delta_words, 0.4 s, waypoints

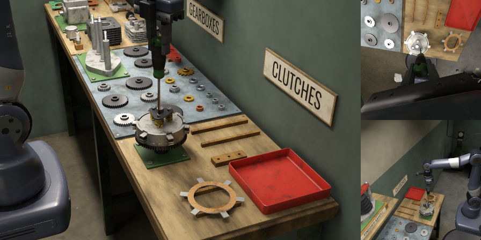R -48 406 1019, -1 100 -1, 75 0 -66, 31. Base. Camera 715, 0 51 86, 100 0 0

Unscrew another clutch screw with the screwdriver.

R down 1 away 2 ccw 56 close 10 B500500500
